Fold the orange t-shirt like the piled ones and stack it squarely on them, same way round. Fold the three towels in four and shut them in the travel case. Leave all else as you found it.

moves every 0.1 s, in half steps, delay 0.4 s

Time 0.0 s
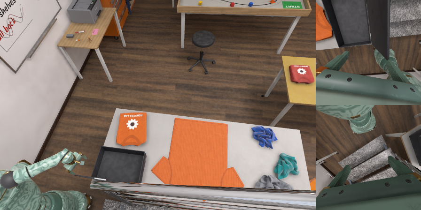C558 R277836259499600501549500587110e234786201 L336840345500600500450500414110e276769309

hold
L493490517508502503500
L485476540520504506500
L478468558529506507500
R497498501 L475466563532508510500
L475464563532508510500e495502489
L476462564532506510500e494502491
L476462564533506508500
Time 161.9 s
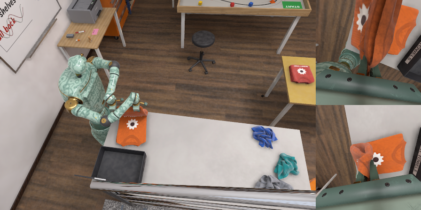C558 R426877475500600505499505400009e368844434 L376876476500600505499505400009e382808544

R507498522 L506500523 B498487502
R508500524500500500500 L508500524 B497485502
R508498524 L508498524502500501500 B497484502
R508498524 L508498524 B497484502
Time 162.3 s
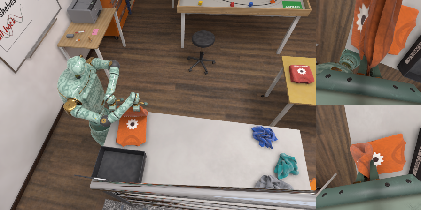C558 R426877475500600505499505400009e368844434 L376875475500600505499505400009e382807544

R509498523 L509498526 B497485502
R509500523500500500500 L509498526 B497486502
R505498521 L506498523 B498488501
R505498518 L505498518 B498490501
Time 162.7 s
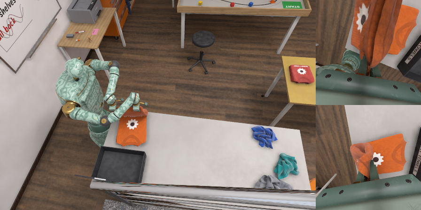C558 R426877475500600505499505400009e368843433 L376876475500600505499505400009e382806544

R505498513 L503500514 B498491501
R504498512 L502500511 B499493501
L500498507
R500498507 L503498507500500500500 B500499500
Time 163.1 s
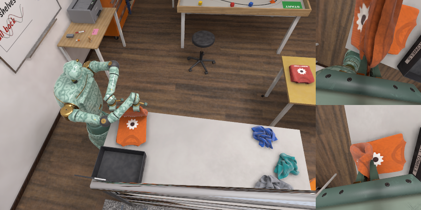C558 R426877474500600505499505400009e368842433 L376876475500600505499505400009e381806543

R501498510 L502498511 B500498500
R499498512 L499498512 B500497500
R498498511 L498498511 B501495500
R498498513 L498500513 B501493500
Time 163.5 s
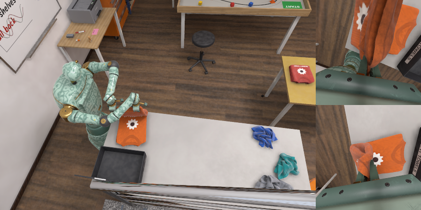C558 R426877474500600505499505400009e368842433 L376876475500600506500506400009e381806543

R500498517 L500500517 B501490501
R500500522 L500500522 B501489501
R499498526 L498498525 B502487500
R500498529 L498498528 B502486500
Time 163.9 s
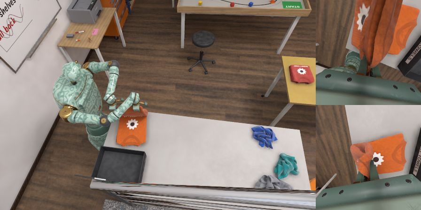C558 R426877475500600505499505400009e368842433 L376875476500600505499505400009e381805544

R500498529 L502498530 B502485500
R499500531 L500500532 B502485500
R499498533 L499500533 B502484500
R499498533 L499498533 B502484500
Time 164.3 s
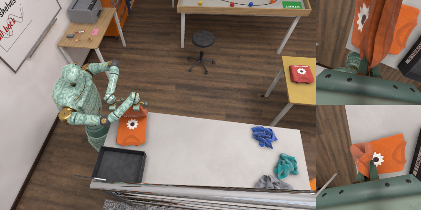C558 R426877475500600505500505400009e369841433 L376876476500600505499505400009e382805544

R499498533 L499498533 B502484500
R500498532 L499498531 B502484500
R500498532 L499500531 B502485501
R500498529 L500498529 B502486501
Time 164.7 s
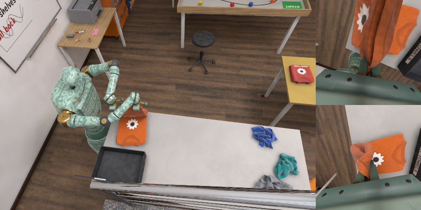C558 R426877475500600505500505400009e369840432 L376876476500600505499505400009e383804544

R499498526 L501498527 B502487500
R500498524 L499498523 B502488500
R501498520 L498500521 B502489500
R499500519 L498500518 B501491500
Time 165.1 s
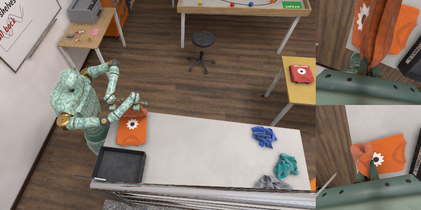C558 R426877475500600505500505400009e369839432 L376876476500600505500505400009e383803543

R497500515 L500498514 B501493500
R498498511 L499498509 B501495500
L499498504
L499500502
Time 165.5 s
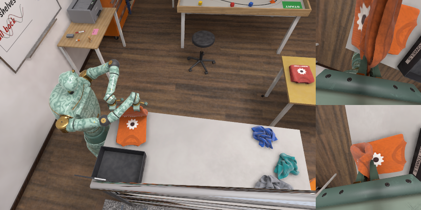C558 R426877475500600505500505400009e368838432 L376876476500600505500505400009e382803543

hold
hold
hold
hold
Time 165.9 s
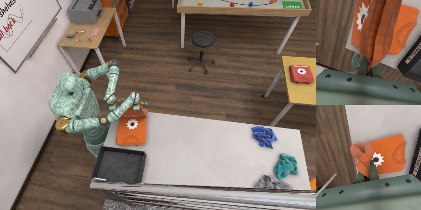C558 R426877475500600505500505400009e368837432 L376876475500600506499506400009e382802543

R497514479503500499500 L499514480503500499500
R498528460 L498528460
R498540446504500501500 L499540448504500498500
R497544450506498502500 L500542450504500498500
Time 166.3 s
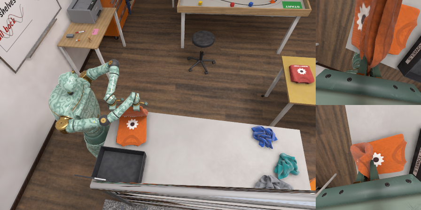C558 R426877475500600505500505400009e368837432 L376876476500600505500505400009e382802543

R497546455506498499500 L497546455504498501500
R499546456506500499500 L497546455504498501500
R500544454504500501500 L500546454504500498500
R500544454504500501500 L500546457504500498500
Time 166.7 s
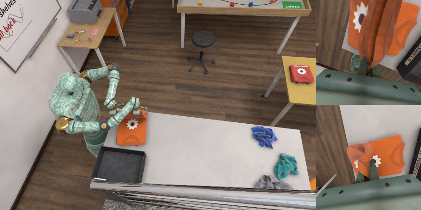C558 R426883467500600508499508400009e368843423 L376882468500600508499508400009e383805534

R498546460504498501500 L498546460
R499544466504498501500 L497542464503500499500
R499526480 L498526477503500499500
R498508492501500498500
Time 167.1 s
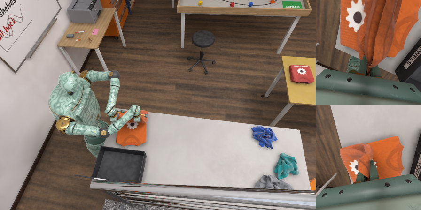C558 R426893458500599511499511401009e367851413 L376892458500599512499512401009e383812521

hold
R499498502
hold
R500498500 L499498502
